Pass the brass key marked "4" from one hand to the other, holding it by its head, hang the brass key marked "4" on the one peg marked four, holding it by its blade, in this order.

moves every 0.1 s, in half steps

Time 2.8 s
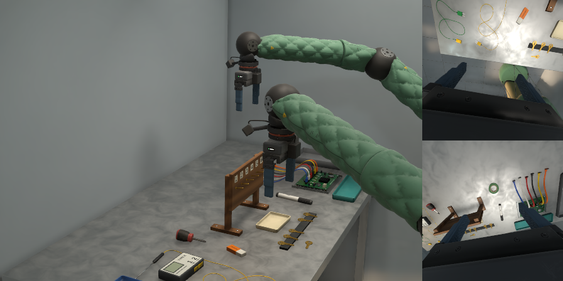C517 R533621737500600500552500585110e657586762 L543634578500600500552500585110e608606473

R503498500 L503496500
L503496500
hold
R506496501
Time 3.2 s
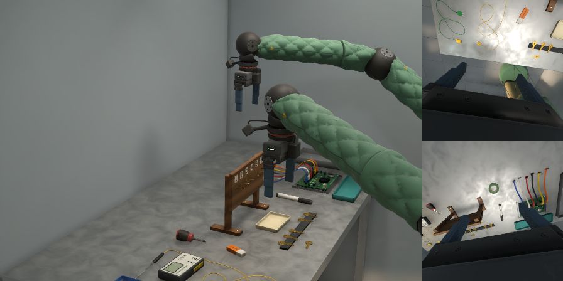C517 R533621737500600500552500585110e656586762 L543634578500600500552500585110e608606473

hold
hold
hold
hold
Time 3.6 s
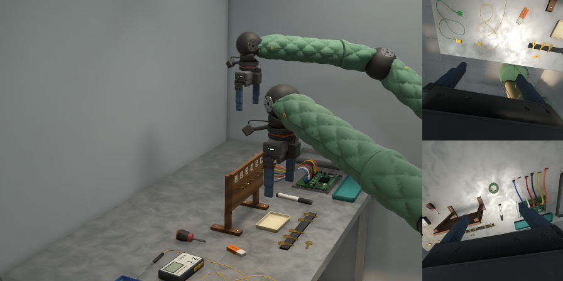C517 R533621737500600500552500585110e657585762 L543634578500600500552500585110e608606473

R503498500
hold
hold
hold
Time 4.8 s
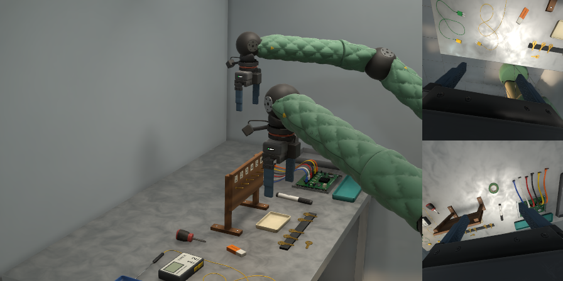C517 R533621737500600500552500585110e657586762 L543634578500600500552500585110e608606473

hold
hold
hold
hold
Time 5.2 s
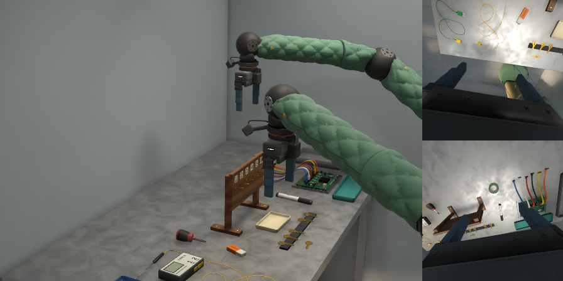C517 R533621737500600500552500585110e657586762 L543634578500600500552500585110e608606473

hold
hold
hold
hold
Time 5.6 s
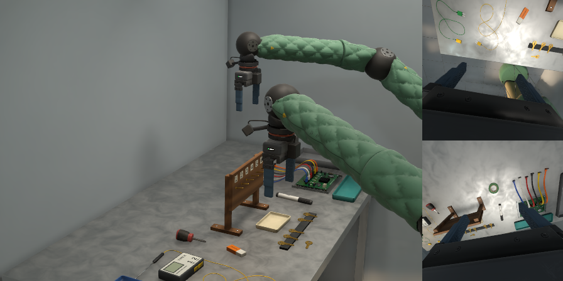C517 R533621737500600500552500585110e657586762 L543634578500600500552500585110e608606473

hold
hold
hold
hold
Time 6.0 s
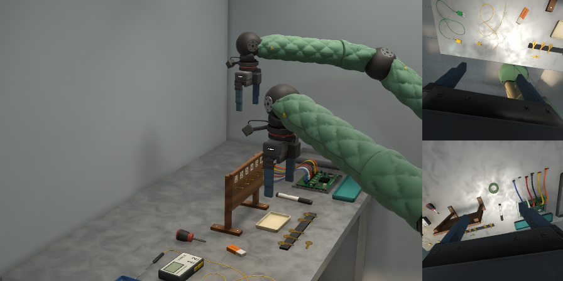C517 R533621737500600500552500585110e657586762 L543634578500600500552500585110e608606473

hold
hold
hold
hold
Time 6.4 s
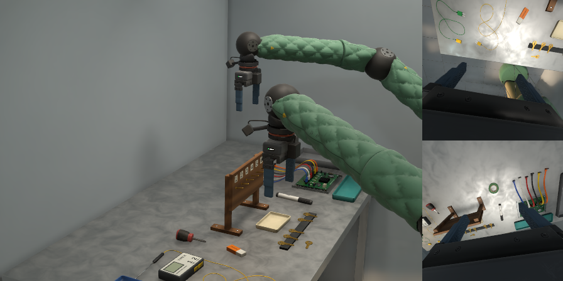C517 R533621737500600500552500585110e657586762 L543634578500600500552500585110e608606473

hold
hold
hold
hold
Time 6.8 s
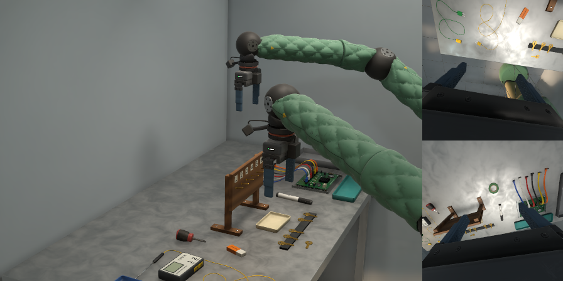C517 R533621737500600500552500585110e657586762 L543634578500600500552500585110e608606473

hold
hold
hold
hold
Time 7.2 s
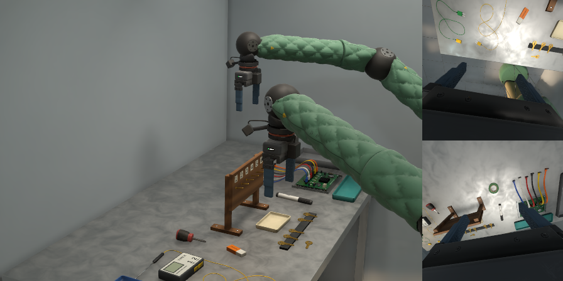C517 R533621737500600500552500585110e657586762 L543634578500600500552500585110e608606473

hold
hold
hold
hold
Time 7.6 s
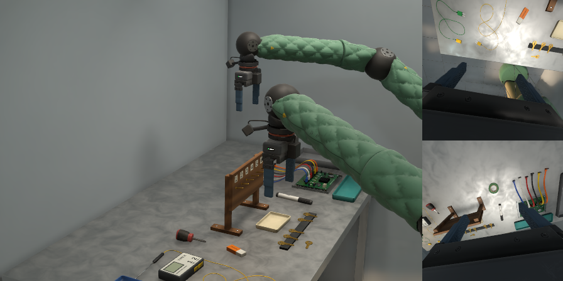C517 R533621737500600500552500585110e657586762 L543634578500600500552500585110e608606473

hold
hold
hold
hold
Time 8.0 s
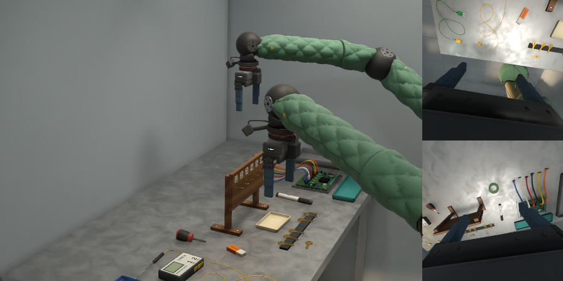C517 R533621737500600500552500585110e657586762 L543634578500600500552500585110e608606473

hold
hold
hold
hold
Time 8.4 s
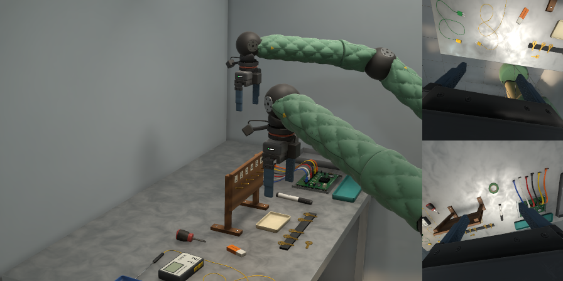C517 R533621737500600500552500585110e657586762 L543634578500600500552500585110e608606473

hold
hold
hold
hold
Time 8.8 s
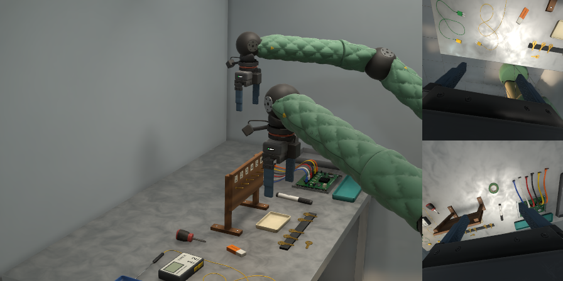C517 R533621737500600500552500585110e657586762 L543634578500600500552500585110e608606473

hold
hold
hold
hold
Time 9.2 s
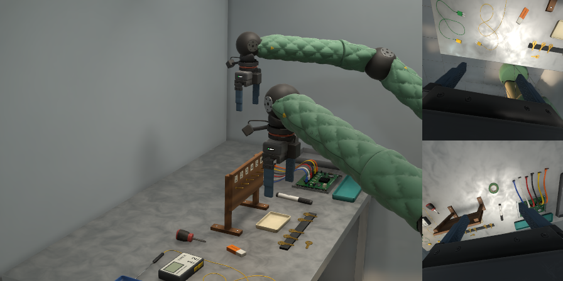C517 R533621737500600500552500585110e657586762 L543634578500600500552500585110e608606473

hold
hold
hold
hold
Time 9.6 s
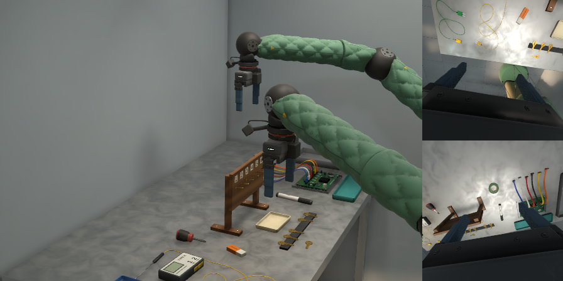C517 R533621737500600500552500585110e657586762 L543634578500600500552500585110e608606473

hold
hold
hold
hold
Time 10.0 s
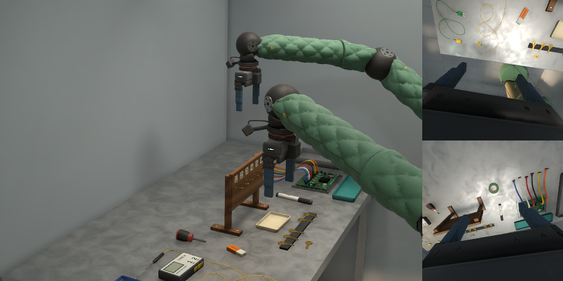C517 R533621737500600500552500585110e657586762 L543634578500600500552500585110e608606473

hold
hold
hold
hold
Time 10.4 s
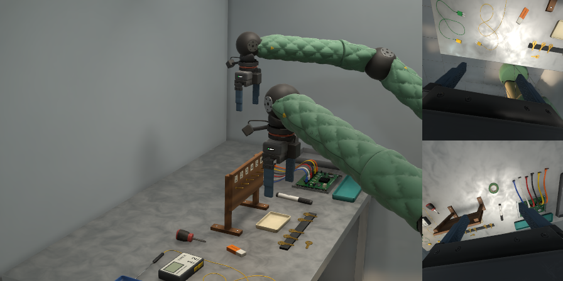C517 R533621737500600500552500585110e657586762 L543634578500600500552500585110e608606473

hold
hold
hold
hold
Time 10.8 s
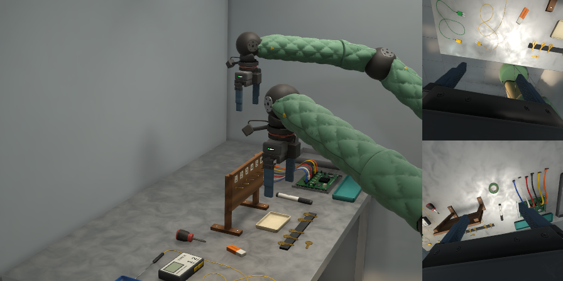C517 R533621737500600500552500585110e657586762 L543634578500600500552500585110e608606473

hold
hold
hold
hold
